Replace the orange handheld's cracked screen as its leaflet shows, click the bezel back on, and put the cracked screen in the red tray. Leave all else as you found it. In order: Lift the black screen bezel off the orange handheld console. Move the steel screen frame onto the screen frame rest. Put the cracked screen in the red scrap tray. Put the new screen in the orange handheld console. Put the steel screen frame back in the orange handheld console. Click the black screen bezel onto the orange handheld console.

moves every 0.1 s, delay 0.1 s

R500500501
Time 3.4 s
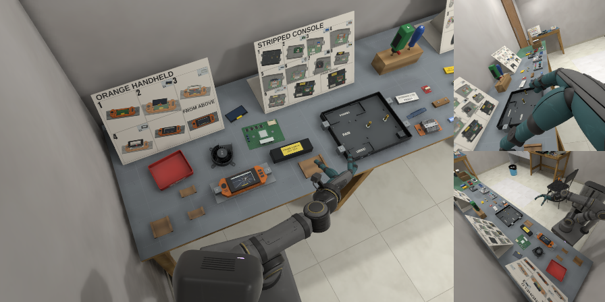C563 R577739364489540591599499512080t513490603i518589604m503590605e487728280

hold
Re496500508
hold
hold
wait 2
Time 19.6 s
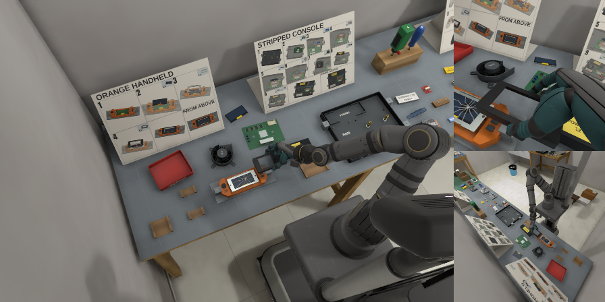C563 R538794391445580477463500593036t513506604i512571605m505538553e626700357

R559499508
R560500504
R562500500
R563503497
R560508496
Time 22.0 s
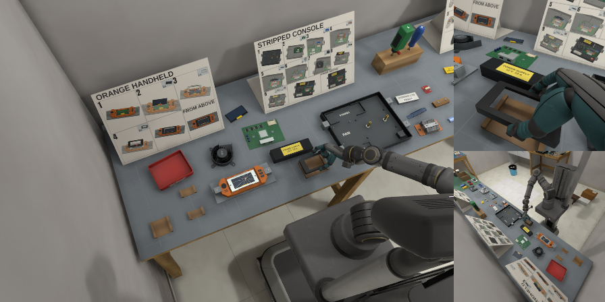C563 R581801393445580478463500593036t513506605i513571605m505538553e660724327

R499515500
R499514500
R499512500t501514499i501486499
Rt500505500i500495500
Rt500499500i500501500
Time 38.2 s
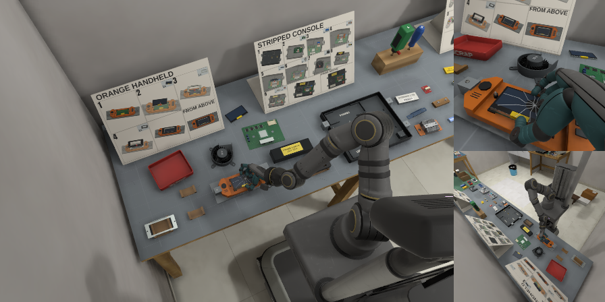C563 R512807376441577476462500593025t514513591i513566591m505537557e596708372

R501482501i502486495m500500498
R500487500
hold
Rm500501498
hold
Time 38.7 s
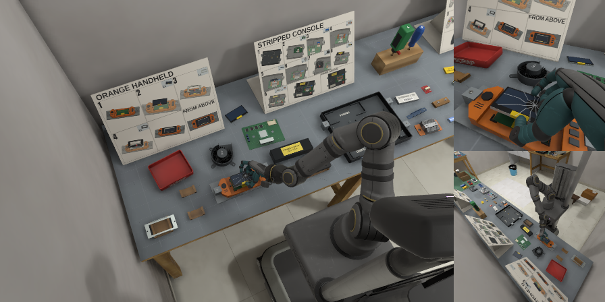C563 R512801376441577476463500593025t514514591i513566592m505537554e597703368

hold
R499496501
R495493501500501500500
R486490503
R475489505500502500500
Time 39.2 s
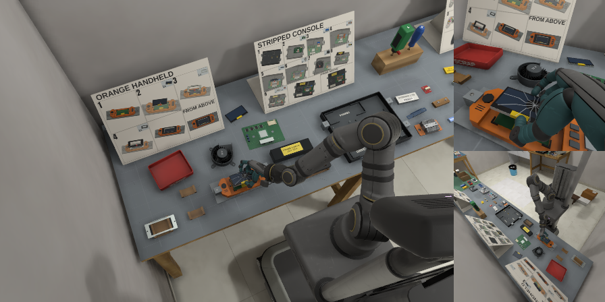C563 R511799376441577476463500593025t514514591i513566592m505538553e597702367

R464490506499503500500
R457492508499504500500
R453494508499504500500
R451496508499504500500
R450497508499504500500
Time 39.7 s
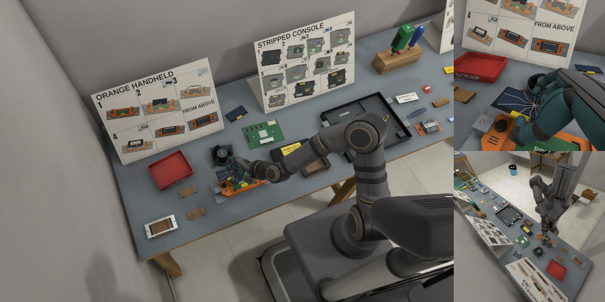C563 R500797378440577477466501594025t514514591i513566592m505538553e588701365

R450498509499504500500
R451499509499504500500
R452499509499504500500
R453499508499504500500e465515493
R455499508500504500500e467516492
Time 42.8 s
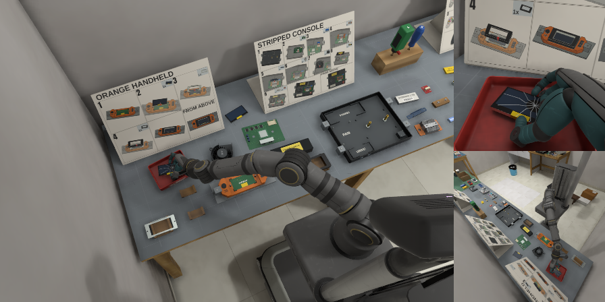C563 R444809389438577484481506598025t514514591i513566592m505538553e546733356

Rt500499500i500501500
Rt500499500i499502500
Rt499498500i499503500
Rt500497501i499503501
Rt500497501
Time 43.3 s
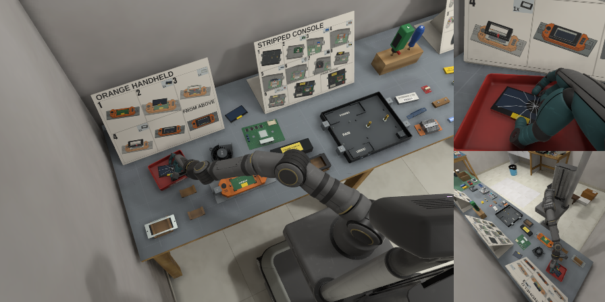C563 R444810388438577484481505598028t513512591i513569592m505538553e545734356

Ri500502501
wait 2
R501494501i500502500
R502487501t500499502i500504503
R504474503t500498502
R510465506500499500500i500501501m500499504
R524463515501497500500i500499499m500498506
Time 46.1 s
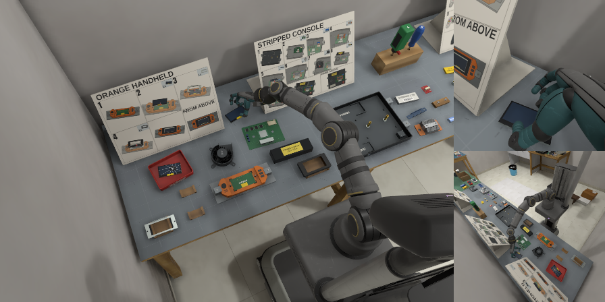C563 R507802451452581466443501582034t513507593i513572594m505536562e583737383

R501509502
hold
hold
hold
R501503499
R501507499
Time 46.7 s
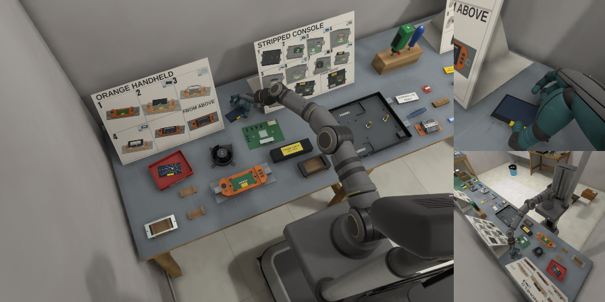C563 R507807452452581466442500582034t513507593i513572594m505536562e581743383

R501511499
R501512499
R501512499
R501510499
R501507500
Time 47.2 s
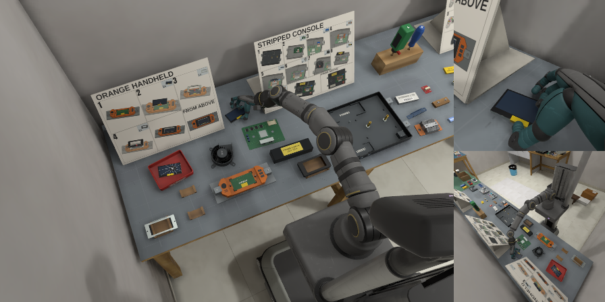C563 R507810451452581466442500582034t513507593i513572594m505536562e581745383

hold
hold
Rt499502499i499498498
Rt500506498i500495498
Ri500495498
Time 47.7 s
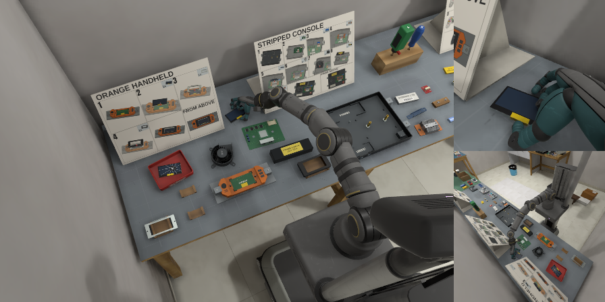C563 R507811452451581466442499582033t514508592i513571593m505536562e581746383

Ri500496499
Ri500496499
Rt500504499
Rt500509498i501492498m500500498
Rt500514497i501487496m500500497
Rt500514497i502487496
R500498500i502487496m500500497
R500495500
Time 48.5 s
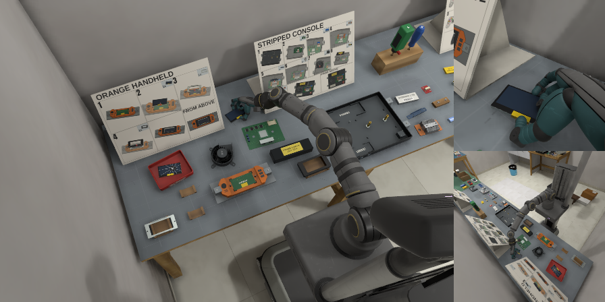C563 R507812451452581466442500582025t514514591i513567591m505536559e581746383

R500490500m500500497
R500485500
R501482500
R501482500m500500498
hold
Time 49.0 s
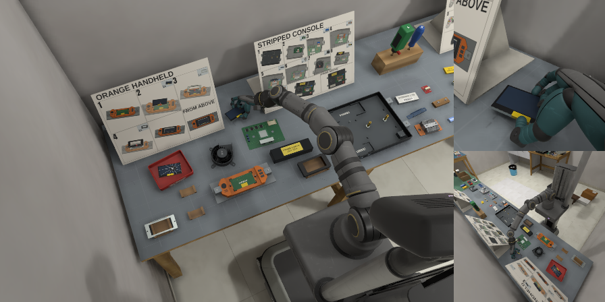C563 R507809451452581466442500582025t513514591i513567591m505536556e582743383

R500492500
Rm500501498
hold
hold
hold
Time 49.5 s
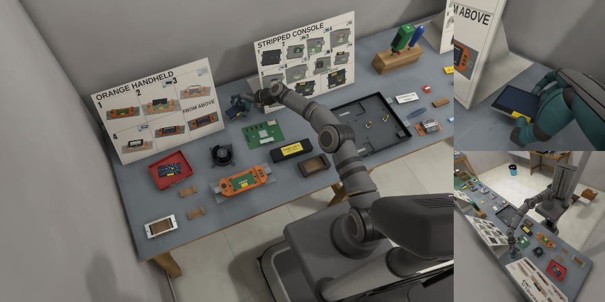C563 R507806451452581466442500582025t513514591i513567591m505537553e582741383

R501495500
R501490499
R503483497500501500500
R504478493
R506478488499501499500
R508480485499501499500
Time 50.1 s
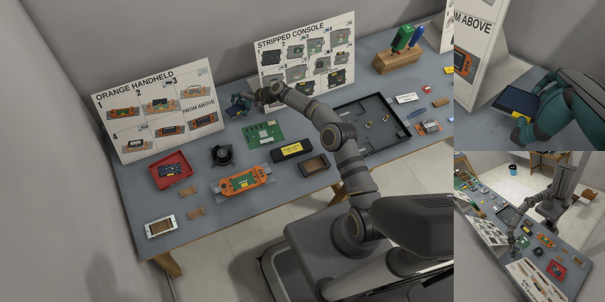C563 R508802451451581466443500582025t513514591i513567591m505537553e583737383

R509486482499501499500
R510490480499502499500
R510494478
R511496477499502499500
R510498474499502499500
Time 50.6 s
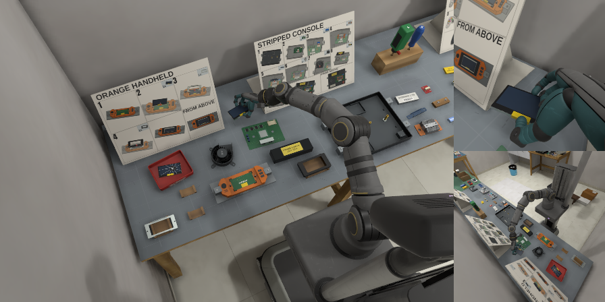C563 R511797445452581467445501583025t513514591i513567591m505537553e589725381

R510499473499502499500
R508499470499502499500
R507499468499502499500
R505499466499503499500
R504500464498503499500
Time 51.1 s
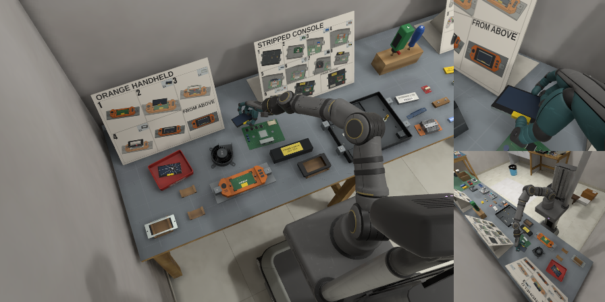C563 R514796434452581468447502585025t513514591i513567591m505537553e595717378

R503500462498503499500
R502500460498503499500
R501499457498503499500
R500499455499504498500
R499499453498504498500
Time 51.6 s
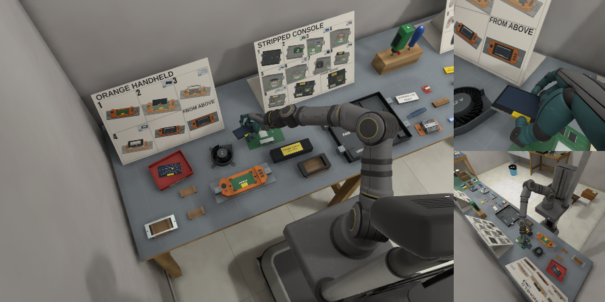C563 R515796420451581468451505587025t513514591i513567591m505537553e601711375

R499500451498504498500
R498500448498504498500
R498500446498504498500
R497500445498505498500t502514496i502487497e512498497
R497501444498505499500e510500499
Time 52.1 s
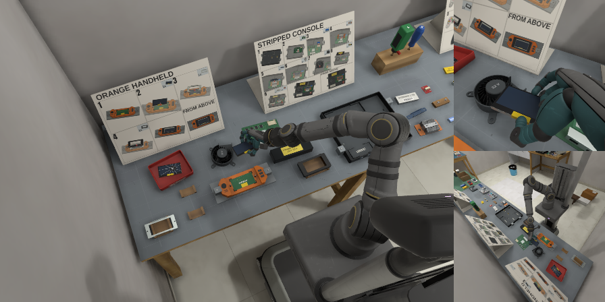C563 R514796402451582469456507590025t513514591i513567591m505537553e607707371

R497503446498505499500e507504502
R498506448498504499500e502505504
R497509454499503499500e498509507
R498513461499503499500e495513510
R498514473499502499500e495515511
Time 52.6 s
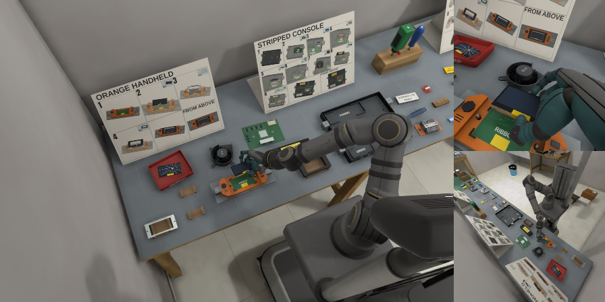C563 R513798382451582471462510592025t515515591i514567592m505537553e609708372

R499513484e496515510
R500510493
hold
hold
hold
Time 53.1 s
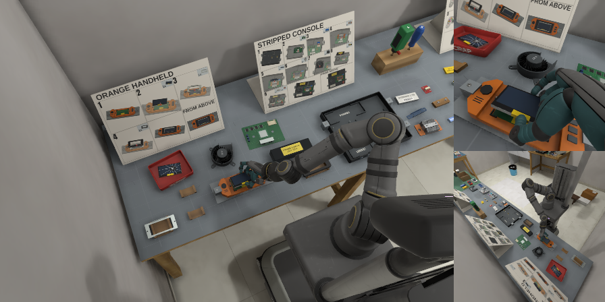C563 R513802375451582471464511593025t515515591i514567592m505537553e608713375

hold
R501501500501500500500
R501502500502500500500
R501504500503499501500
R501506500504499501500
R501506499505499502500
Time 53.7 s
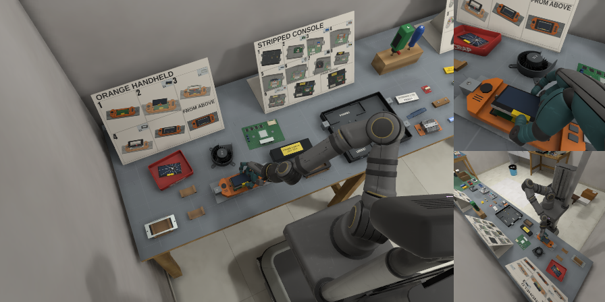C563 R513803375451583472464510593025t515515591i514567592m505537553e608714376

R501506499505499502500
R500505499504499501500
R499504499503500501500
hold
R499502500501500502500
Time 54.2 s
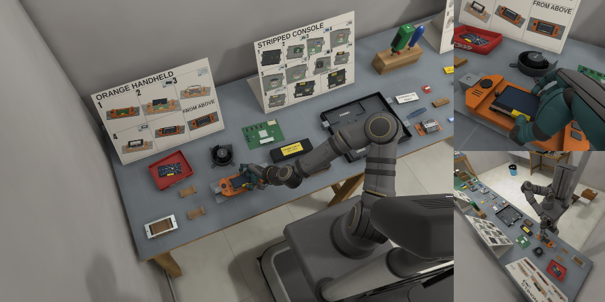C563 R513805375450583476462504592025t515515591i514567592m505537553e608718378

R500501500499500503500
R500501500499500504500
R500501501
R500501502
R500501503500500502500
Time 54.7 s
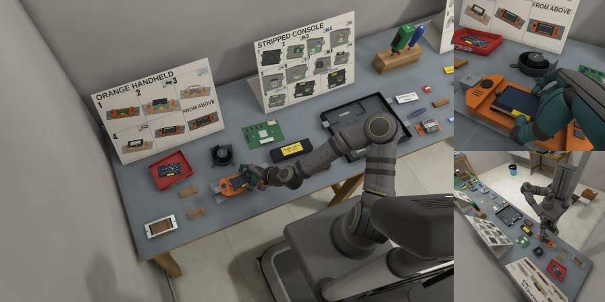C563 R512806375447581476462503593025t515515591i514567592m505537553e609721379

R500501503502500502500
R500502502505500502500
R501502501507500503500
R500503500507500503500t499511497i501488496
R500502500506500503500t499512497i501486496
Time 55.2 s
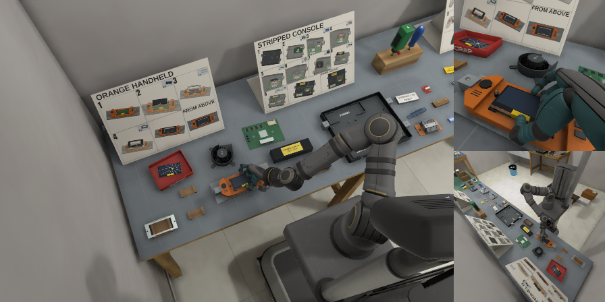C563 R512806375445581478462500593025t515514591i514567592m505537553e610724380

R500501500504500502500t499513496i501486495
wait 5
R501501500t500510498i502489497
Rt500503499i501496499
Rt500499500i500501500
Rt498499500i499502500
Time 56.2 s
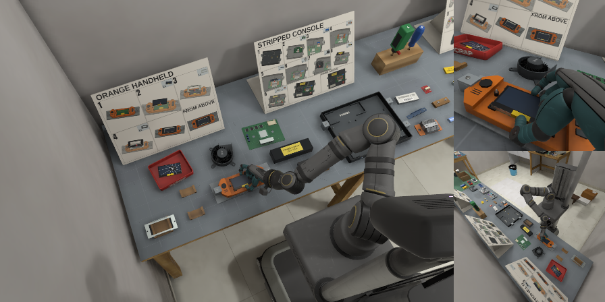C563 R512807375443580483462492592025t515514591i514567592m505537553e610726381

R500500499t498498500i499503500
Rt498497501i499503501
Rt499494503i499505504m500500501
Rt499492504i500504503m500499505
Rt499491504i500501502m500500505
Rt498491503i501499500m500500505
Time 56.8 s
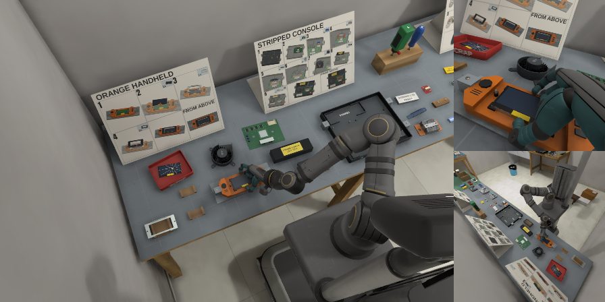C563 R512807375443580483463492592032t515510593i512573595m505537556e611726381

R500501499t497492502m500500505
R500496499t495493501
R500491499m500500503
R500485500t494495501
R500482500t496499500
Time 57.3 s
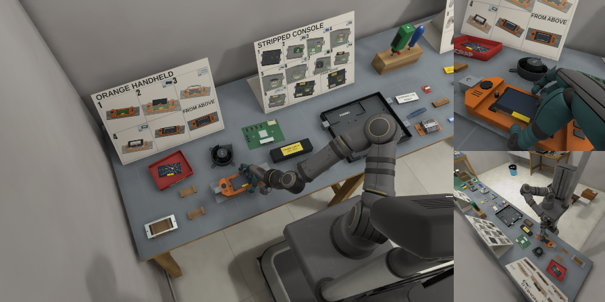C563 R512806375443580483462493592038t514503595i513572595m505537562e611725381

R500485500t500503499
R500491500t502504499
Rt502504499
hold
hold
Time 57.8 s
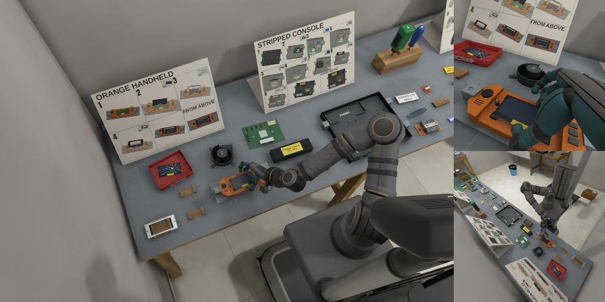C563 R512801375443580483462492592035t512506594i513572595m505537562e611721379

hold
Rt500499502i499502503
Rt501494507i499508507
Rt501488510i500513509
Rt503485507i501512506
Rt500489502i501505502
Rt499495500i501502500
hold
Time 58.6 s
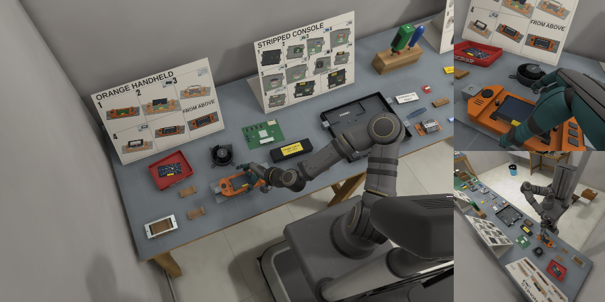C563 R512801375443580483462492592058t515491604i513588604m505537562e611721379

hold
R499494500t499503501i499494501e501498499
R496488498t500509501i500489501e498493497
R484482491t500513501i500488501e488489498
R471479483499500500500t500512500i500495500e472489499
R456482475498500500500t500503500i500495500e456495502
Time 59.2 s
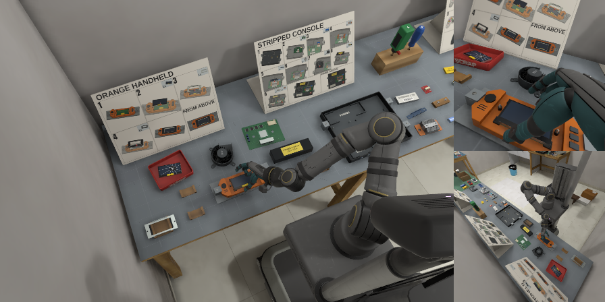C563 R510798374443580483462493592044t513500605i513577605m505537562e611719378

R445486469t500501500i500499500
R438492465498500501500t500506500i500493500m500500499
R435496463498500501500t500501500i500499500m500499500
R435498463497500501500t500504500i500495500m500499500e432516494
R435499463t500499500i500502500m500500501e434519490
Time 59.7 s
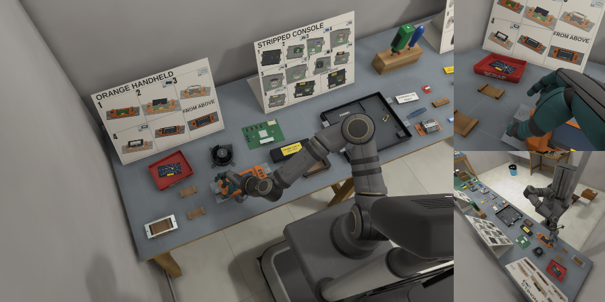C563 R492794364443580481462494592036t513506605i513572605m505537562e591719379

R435499462497500500500e436521485
R435499462t500499500e438521480
R435499462498500501500e440522475
R435500463498500501500e443521470
R437503464498500501500e446525467
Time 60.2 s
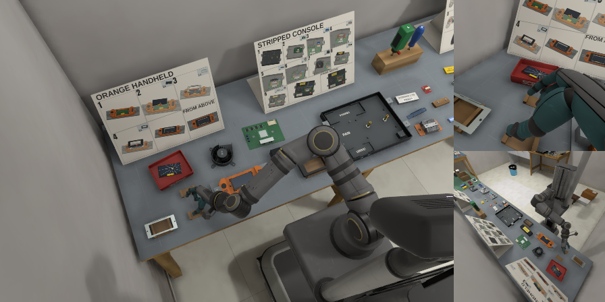C563 R465794348443579479462498593037t513505605i513573605m505537563e567726373

R439507465498500501500
R448513470498500501500
R457518476
R472521484499500501500
R483520491
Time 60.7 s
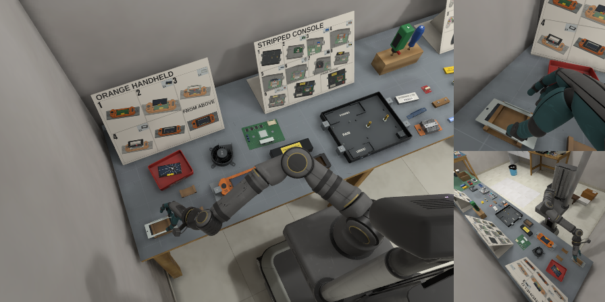C563 R444798336443578477462500593037t513505605i513573605m505537563e549735361

R493514497
hold
hold
hold
hold
